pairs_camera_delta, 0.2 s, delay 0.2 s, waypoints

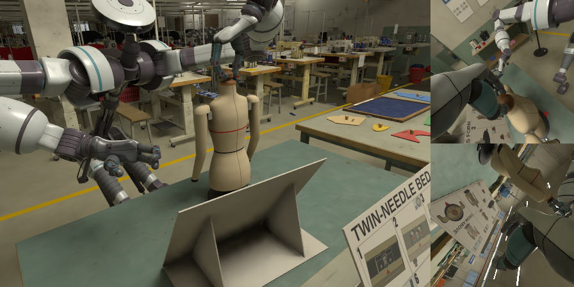R -200 59 744, 53 27 -80, 84 -23 48, 71, tips 22 12 153, 30 103 154, 6 103 154. L 41 -226 924, 3 93 37, 87 -20 44, 23, tips 21 -37 153, 31 -81 154, 6 -79 154. Base. Camera 593, -3 -93 -38

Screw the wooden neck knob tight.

R: position x=+0 y=+0 z=+0 rotation rx=+0.1 ry=-0.1 rz=+0.3 grip=-1 thumb thumb_x=+0 thumb_y=+0 thumb_z=+0 index index_x=+0 index_y=+0 index_z=+0 middle middle_x=+0 middle_y=+0 middle_z=+0 | L: position x=+0 y=+0 z=+0 rotation rx=+0.0 ry=-1.7 rz=-0.7 grip=-14 thumb thumb_x=+2 thumb_y=-13 thumb_z=-3 index index_x=-1 index_y=+9 index_z=-2 middle middle_x=+0 middle_y=+4 middle_z=-1 | base forward=-1 left=+0 turn_left=+0.0
